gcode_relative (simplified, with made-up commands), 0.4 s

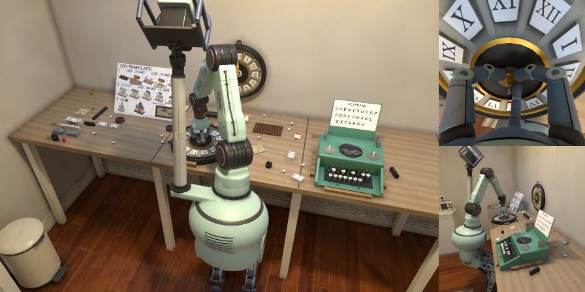R 288 254 815, 2 1 -100, -10 -100 -1, 17, tips 0 -19 131, 13 4 129, -8 16 130. Base. Camera -1063 -245 1858, 77 23 -60, 27 -96 -2

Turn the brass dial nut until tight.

G91 G1 X-0.1 Y-0.1 Z-0.6 A0.2 B0.1 C-11.2 S0.7
M100 (index) 0.7 2.3 1.8
M100 (middle) -1.5 -2.2 0.0
